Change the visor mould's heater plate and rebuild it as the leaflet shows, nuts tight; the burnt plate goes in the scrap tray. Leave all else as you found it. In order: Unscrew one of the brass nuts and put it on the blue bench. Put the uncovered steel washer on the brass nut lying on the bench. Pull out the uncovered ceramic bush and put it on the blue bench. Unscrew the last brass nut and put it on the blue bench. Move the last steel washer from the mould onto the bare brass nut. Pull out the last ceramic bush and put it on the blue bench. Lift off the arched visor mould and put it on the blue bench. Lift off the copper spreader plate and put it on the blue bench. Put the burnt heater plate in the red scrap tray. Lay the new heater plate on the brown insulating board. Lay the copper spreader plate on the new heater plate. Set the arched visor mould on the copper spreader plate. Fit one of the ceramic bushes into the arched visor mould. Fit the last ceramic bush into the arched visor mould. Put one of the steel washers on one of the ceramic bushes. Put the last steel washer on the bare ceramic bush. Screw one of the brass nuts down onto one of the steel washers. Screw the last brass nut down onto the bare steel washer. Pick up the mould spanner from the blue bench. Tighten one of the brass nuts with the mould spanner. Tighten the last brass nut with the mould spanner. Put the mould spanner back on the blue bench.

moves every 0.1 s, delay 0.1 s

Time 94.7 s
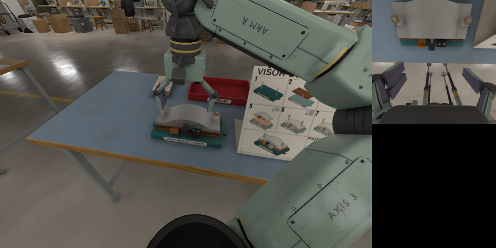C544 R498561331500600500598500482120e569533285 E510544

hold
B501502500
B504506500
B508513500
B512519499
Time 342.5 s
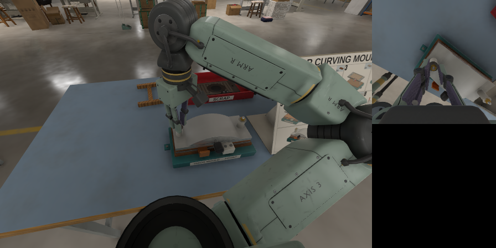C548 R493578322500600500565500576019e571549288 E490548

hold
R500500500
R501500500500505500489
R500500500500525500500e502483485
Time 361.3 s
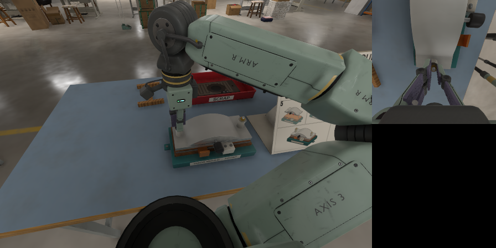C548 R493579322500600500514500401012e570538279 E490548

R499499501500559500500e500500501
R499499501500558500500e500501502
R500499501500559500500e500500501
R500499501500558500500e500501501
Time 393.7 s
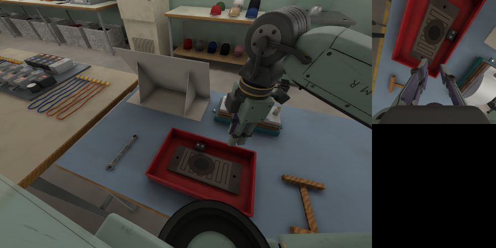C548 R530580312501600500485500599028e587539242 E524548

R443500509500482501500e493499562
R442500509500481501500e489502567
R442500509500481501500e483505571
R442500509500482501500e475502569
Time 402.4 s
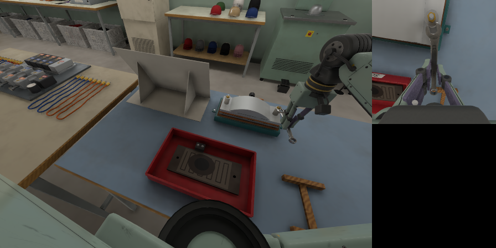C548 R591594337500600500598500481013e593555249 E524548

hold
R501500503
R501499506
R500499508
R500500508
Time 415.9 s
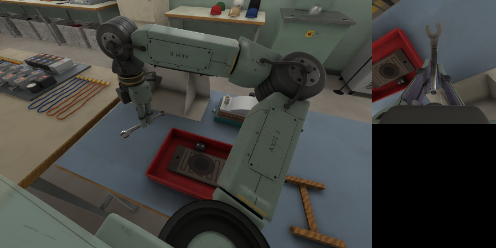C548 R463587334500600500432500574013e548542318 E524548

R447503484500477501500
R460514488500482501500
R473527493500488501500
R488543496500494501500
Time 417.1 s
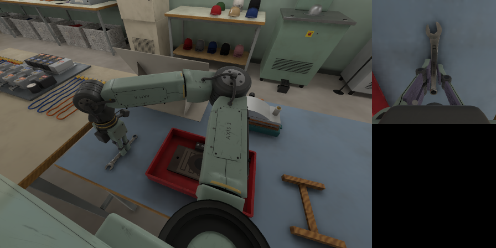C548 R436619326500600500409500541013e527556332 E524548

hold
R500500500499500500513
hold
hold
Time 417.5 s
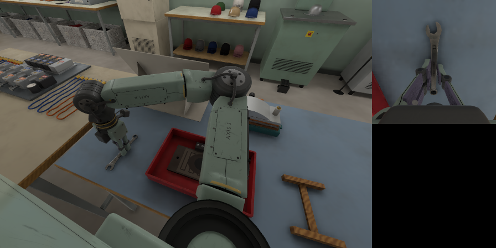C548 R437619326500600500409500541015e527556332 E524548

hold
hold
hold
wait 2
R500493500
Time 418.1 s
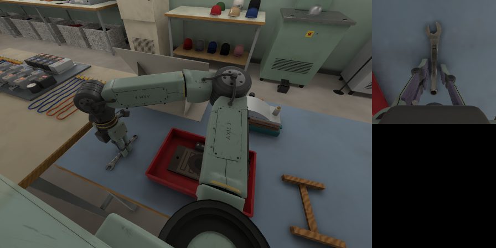C548 R437619326500600500409500541026e527557332 E524548

R500482500500500500540
R500467500500500500540
R500455500500500500540
R500448500500500500540
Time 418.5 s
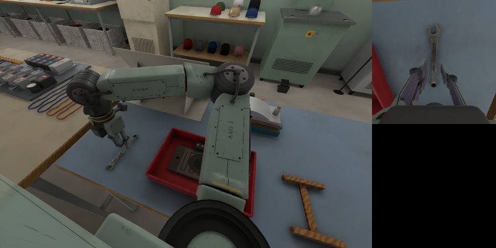C548 R437610326500600500409500541035e527553331 E524548

R500449500500500500540e497479493
R500460500500500500540e496485495
R500474500500500499534e496490497
R500487500
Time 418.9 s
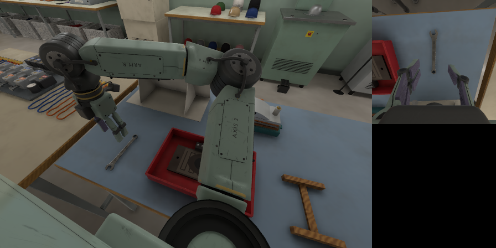C548 R437591326500600500409500541070e527545328 E524548

hold
hold
R500501501
hold
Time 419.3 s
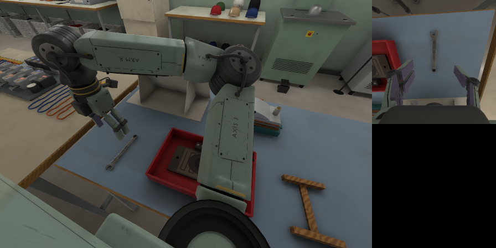C548 R437589325500600500409500541090e526543327 E524548

hold
hold
hold
hold
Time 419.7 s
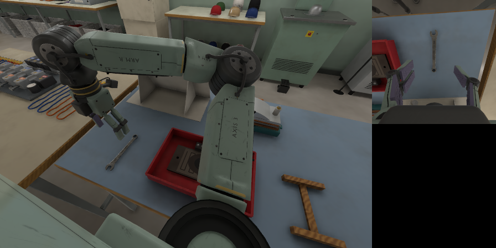C548 R437589326500600500409500541090e526543327 E524548

hold
hold
hold
hold
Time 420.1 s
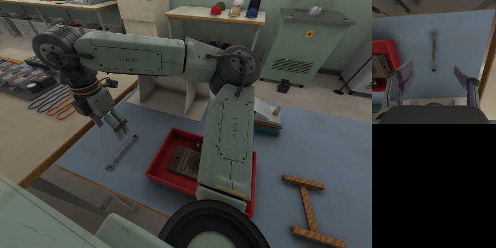C548 R437589326500600500409500541090e526543327 E524548

done
